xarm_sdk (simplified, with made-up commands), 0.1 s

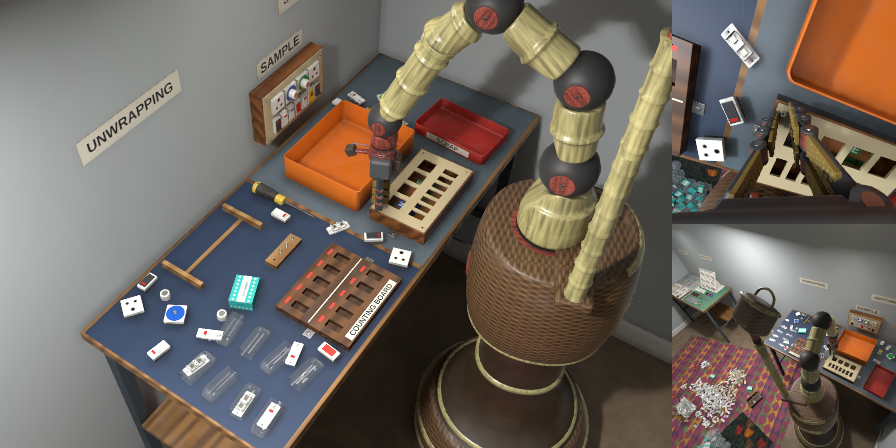R 454 -91 65, 0 0 -100, 6 -100 0, 16. Base. Camera 248 1228 1474, 16 -64 -75, -97 -24 0
arm.set_servo_cartesian([453.8, -91.0, 64.9, 179.9, -0.2, 3.6])
arm.set_gripper_position(100)
base.move(0.0, 0.0, 0.0)

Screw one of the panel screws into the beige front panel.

arm.set_servo_cartesian([453.8, -91.1, 65.4, 179.9, -0.6, 5.6])
arm.set_gripper_position(144)
base.move(0.0, -0.2, 0.0)
